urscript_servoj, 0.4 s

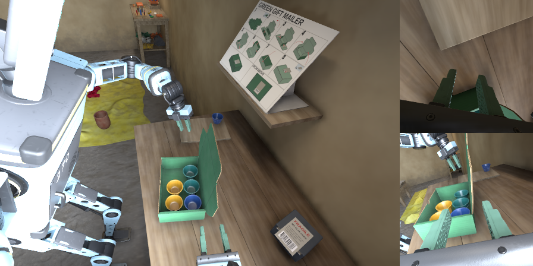R joints 92 53 -91 70 -7 70 -110, 545 -232 938, 0 99 -14, 100 0 0, 50. L joints 90 59 -71 116 -110 77 -61, 495 260 906, 27 -14 -95, 85 -43 31, 32. Torso joints 431. Base. Camera 445 -442 1553, 12 71 -69, 99 -11 6
servoj([1.6107, 0.9197, -1.5867, 1.2146, -0.1232, 1.2266, -1.9267]) # right
rq_move(140) # right
servoj([1.5662, 1.0355, -1.2476, 2.0312, -1.9219, 1.3469, -1.0713]) # left
rq_move(180) # left
set_torso([0.431])
set_base([0.000, 0.000, 0.0000])

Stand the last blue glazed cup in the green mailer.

servoj([1.5778, 1.0358, -1.2110, 1.7406, -1.8660, 1.3110, -1.2348]) # left
rq_move(179) # left
